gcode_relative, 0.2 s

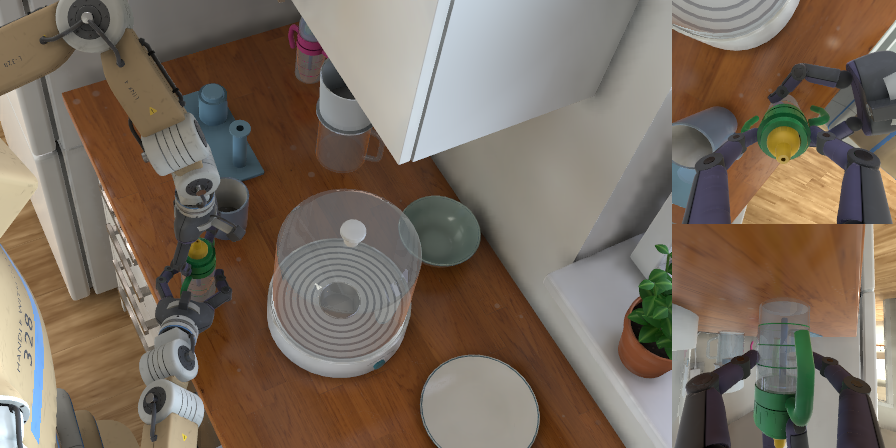R 403 117 63, 43 82 -38, -88 47 1, 52, tips 0 -36 145, 0 33 147. L 406 119 120, 0 0 -100, -75 -66 0, 52, tips 0 35 146, 0 -34 146. Base. Camera 181 -718 1537, 27 48 -83, 93 -37 9

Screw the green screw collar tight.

T1 G91 G1 X-0.1 Y0.4 Z0.2 A0.4 B-0.3 C-0.2 S37.2
T2 G91 G1 X0.5 Y0.6 Z0.9 A0.0 B0.0 C0.0 S37.7
T2 M100 (thumb) 0.0 14.4 3.9
T2 M100 (index) 0.0 -19.8 5.7
